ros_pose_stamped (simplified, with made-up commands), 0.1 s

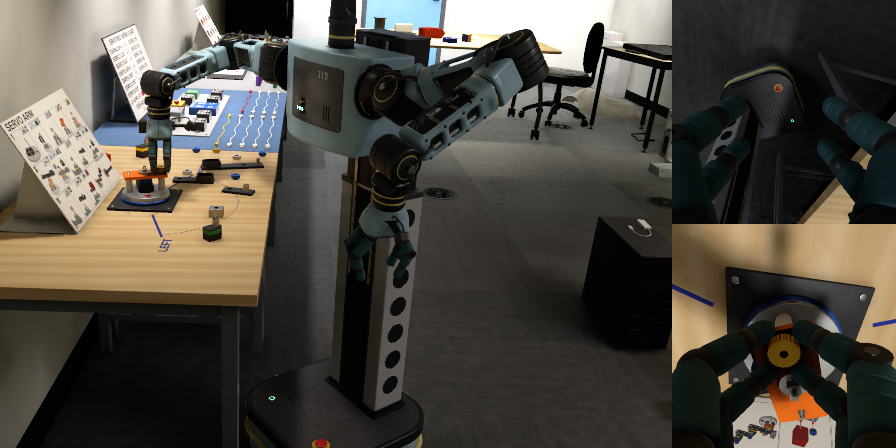R 324 -416 99, 0 0 -100, 45 89 0, 11, tips 19 -14 131, 19 14 131, -19 13 131, -19 -13 131. L 280 437 136, -6 -17 -98, 94 -34 0, 54, tips 19 35 131, 19 -35 131, -19 -35 131, -19 35 131. Base. Camera 1052 1287 674, -58 -73 -37, -80 60 6
right_pose: {position: {x: 0.3237, y: -0.4164, z: 0.0988}, orientation: {x: 0.232, y: 0.973, z: -0.001, w: 0.002}}
right_gripper: {position: 0.0114}
right_thumb: {thumb_x: 0.0188, thumb_y: -0.0139, thumb_z: 0.1312}
right_index: {index_x: 0.0186, index_y: 0.0137, index_z: 0.1312}
right_middle: {middle_x: -0.0186, middle_y: 0.0134, middle_z: 0.1310}
right_ring: {ring_x: -0.0186, ring_y: -0.0132, ring_z: 0.1307}
left_pose: {position: {x: 0.2797, y: 0.4372, z: 0.1364}, orientation: {x: 0.816, y: 0.571, z: -0.072, w: 0.052}}
left_gripper: {position: 0.0542}
left_thumb: {thumb_x: 0.0186, thumb_y: 0.0352, thumb_z: 0.1313}
left_index: {index_x: 0.0186, index_y: -0.0352, index_z: 0.1314}
left_middle: {middle_x: -0.0186, middle_y: -0.0352, middle_z: 0.1314}
left_ring: {ring_x: -0.0186, ring_y: 0.0352, ring_z: 0.1314}
base: {forward: 0.0000, left: 0.0000, turn_left: 0.000}

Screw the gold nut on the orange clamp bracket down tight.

right_pose: {position: {x: 0.3236, y: -0.4162, z: 0.0984}, orientation: {x: -0.090, y: 0.996, z: -0.001, w: 0.002}}
right_gripper: {position: 0.0122}
right_thumb: {thumb_x: 0.0190, thumb_y: -0.0138, thumb_z: 0.1316}
right_index: {index_x: 0.0186, index_y: 0.0144, index_z: 0.1313}
right_middle: {middle_x: -0.0186, middle_y: 0.0140, middle_z: 0.1312}
right_ring: {ring_x: -0.0186, ring_y: -0.0139, ring_z: 0.1310}
left_gripper: {position: 0.0543}
left_thumb: {thumb_x: 0.0186, thumb_y: 0.0346, thumb_z: 0.1315}
left_index: {index_x: 0.0186, index_y: -0.0353, index_z: 0.1315}
left_middle: {middle_x: -0.0186, middle_y: -0.0353, middle_z: 0.1315}
left_ring: {ring_x: -0.0186, ring_y: 0.0353, ring_z: 0.1315}
base: {forward: -0.0001, left: 0.0001, turn_left: 0.000}
